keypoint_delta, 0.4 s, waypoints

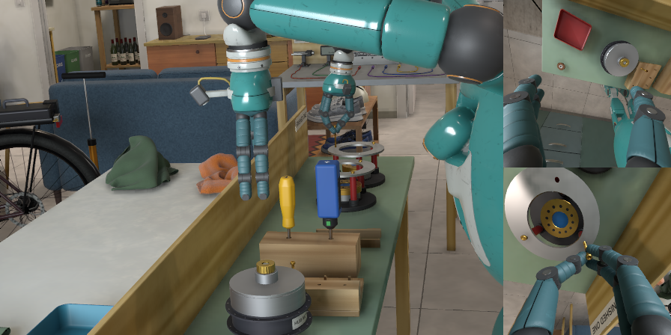R 192 489 2163, -15 99 -1, -96 -14 -22, 0, tips 0 -6 146, 12 7 147, -12 5 146. L -13 306 1097, 1 100 0, 7 0 100, 126, tips 0 75 145, 12 -74 147, -12 -74 147. Base. Camera 637, -2 26 96, 100 7 0

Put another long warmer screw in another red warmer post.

R500532500t500503499i500496498m500500500 L501499500498500502498501502 B500500500
